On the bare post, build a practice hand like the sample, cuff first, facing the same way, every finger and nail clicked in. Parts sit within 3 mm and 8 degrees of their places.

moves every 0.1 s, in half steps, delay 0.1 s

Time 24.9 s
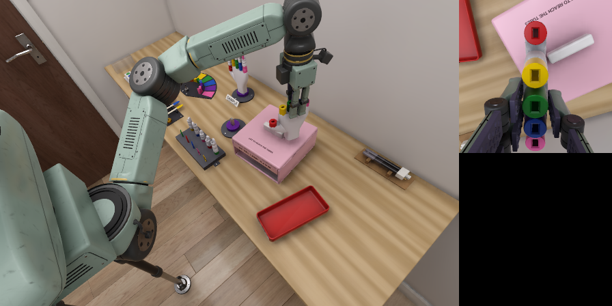C552 R523617377501600500475500597024e440584375

R403500585500576500500
R403500585499574503500e421516512
R403502585499574503500e423508503
R404512583501574502500e420498496
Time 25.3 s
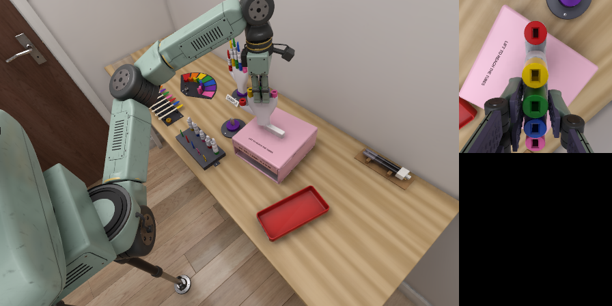C552 R503617394501600500527500596024e422589380

R404526586500574500500e420508496
R408548581500564500500e426526501
R418562572500552500500e433524497
R437558554501536502500e451512495
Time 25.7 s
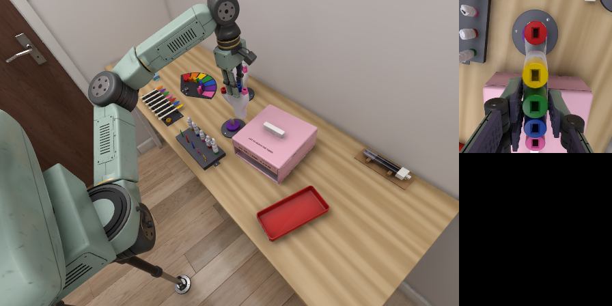C552 R484624411501600499569500573024e406592379

R458538535501522502500
R482518517503512501500
hold
R500500500500500500500
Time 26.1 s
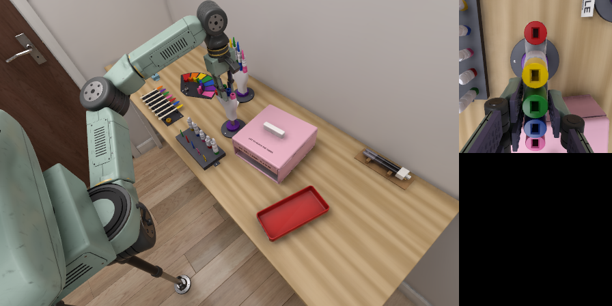C552 R476631418500600500579500562024e399595379

hold
hold
R501500497
R499502498
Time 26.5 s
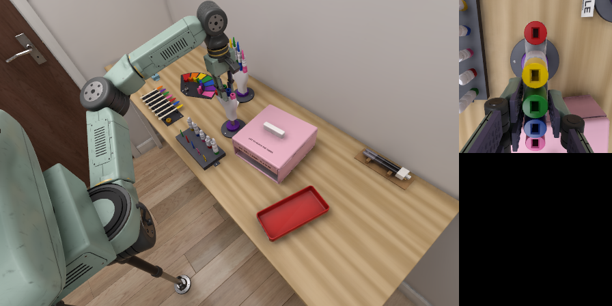C552 R476632418500600500578500562024e398595379

R499506498
R500510500
R500512500
R500512500
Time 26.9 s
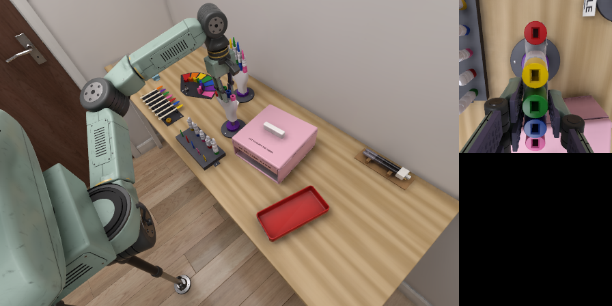C552 R476633418500600500578500562024e398596379

R500510500
R500510500
R500512500
R500512500
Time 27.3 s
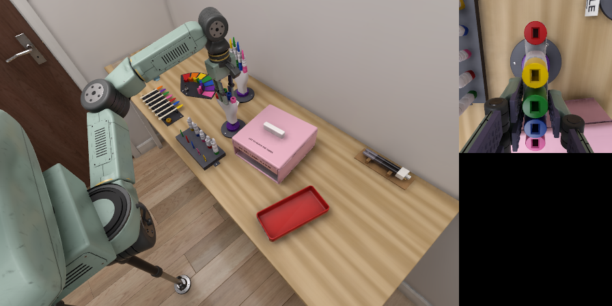C552 R476636418500600500578500562024e398597379

R502510499
R501510502
R501510502
R500512500
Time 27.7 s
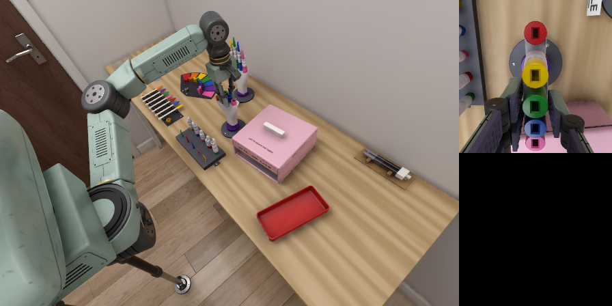C552 R476638418500600500578500562024e397598379

R502512499
R500512500
R500510500
R500510500
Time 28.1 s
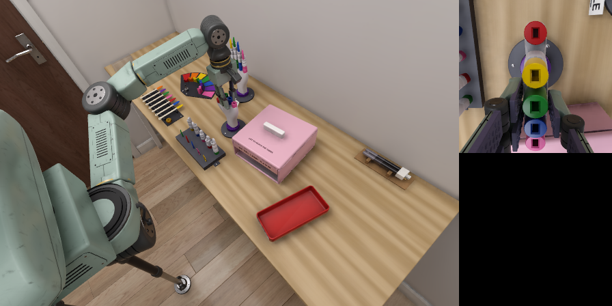C552 R476641418500600500578500562024e397599380

hold
hold
R500502500500502500518
hold
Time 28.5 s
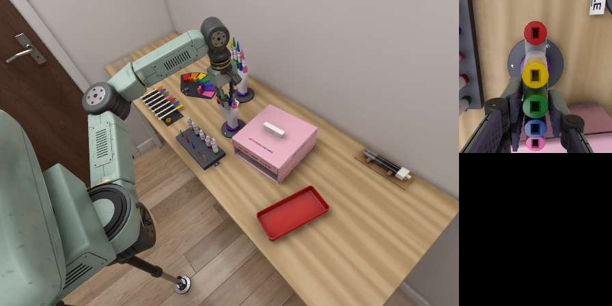C552 R476642418500600500578500562024e397600380

hold
hold
hold
hold
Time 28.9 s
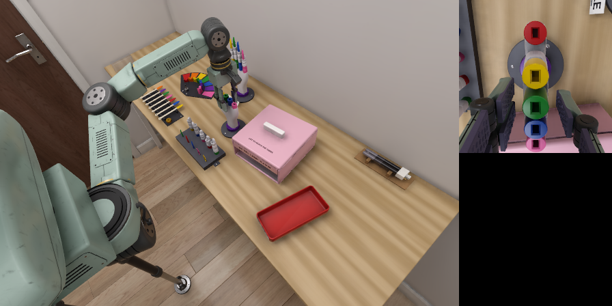C552 R476642418500600500579500561042e396600380

R501496502
R501482502
R500462500
R496438498
R485426496
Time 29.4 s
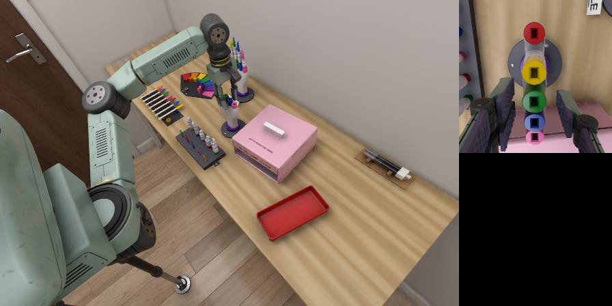C552 R476638418500600500579500561042e397598379

R459438486498500501500
R431468476498500504473
R402490469496498505500
R382506461496500505500e398484448
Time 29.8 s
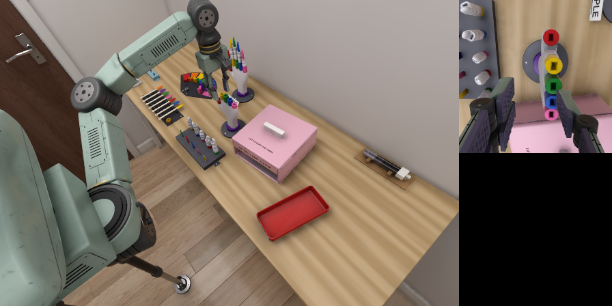C552 R469627415499600499579501561041e393593376

R376532458494500506500e391490438
R378558459494500506500
R393584463493500504500
R415598470495500503500e425522449
